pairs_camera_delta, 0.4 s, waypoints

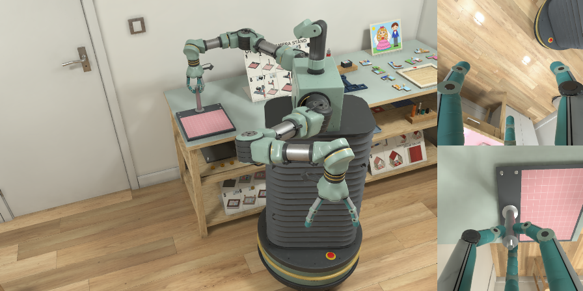R -115 -299 2226, 8 80 59, -25 59 -77, 18, tips 0 -17 146, 17 4 146, -11 13 146. L 348 212 1298, 7 80 59, 5 -60 80, 142, tips 0 82 147, 71 -41 147, -71 -41 147. Base. Camera 1216, -7 -80 -59

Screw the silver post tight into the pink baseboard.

R: position x=+0 y=-1 z=-1 rotation rx=-0.3 ry=-2.9 rz=-2.2 grip=-13 thumb thumb_x=+0 thumb_y=+0 thumb_z=+0 index index_x=-1 index_y=+1 index_z=+0 middle middle_x=-1 middle_y=-1 middle_z=+0 | L: position x=+0 y=+1 z=+0 rotation rx=+0.0 ry=+0.0 rz=+0.1 | base forward=+0 left=+0 turn_left=+0.0
